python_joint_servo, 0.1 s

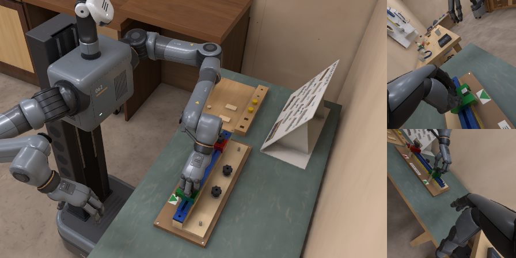R joints -48 63 68 139 102 -78 -9, 338 -421 182, 0 0 -100, 91 42 0, 96, tips 17 -13 122, 29 106 123, 6 107 125, -18 107 121. L joints 87 36 -75 95 98 -51 -8, 540 -133 114, 0 -1 -100, -13 99 -1, 22, tips 26 -28 123, 25 -63 124, 6 -70 125, -13 -41 58. Torso joints 627. Camera 907 -859 1179, -32 64 -70, 86 50 6
right.servo_j([-0.839, 1.096, 1.187, 2.426, 1.788, -1.354, -0.156])
right.gripper.move(0.096)
right.move_thumb(0.017, -0.013, 0.122)
right.move_index(0.029, 0.106, 0.123)
right.move_middle(0.006, 0.107, 0.125)
right.move_ring(-0.018, 0.107, 0.121)
left.servo_j([1.521, 0.633, -1.307, 1.662, 1.707, -0.884, -0.144])
left.gripper.move(0.022)
left.move_thumb(0.026, -0.028, 0.123)
left.move_index(0.025, -0.063, 0.124)
left.move_middle(0.006, -0.070, 0.125)
left.move_ring(-0.013, -0.041, 0.058)
torso.move(0.627)

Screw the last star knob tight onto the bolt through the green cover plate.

right.servo_j([-0.838, 1.099, 1.184, 2.425, 1.787, -1.353, -0.154])
right.move_index(0.029, 0.106, 0.124)
left.servo_j([1.541, 0.649, -1.346, 1.697, 1.618, -0.850, 0.021])
left.gripper.move(0.026)
left.move_thumb(0.023, -0.025, 0.123)
left.move_index(0.025, -0.065, 0.124)
left.move_middle(0.006, -0.072, 0.125)
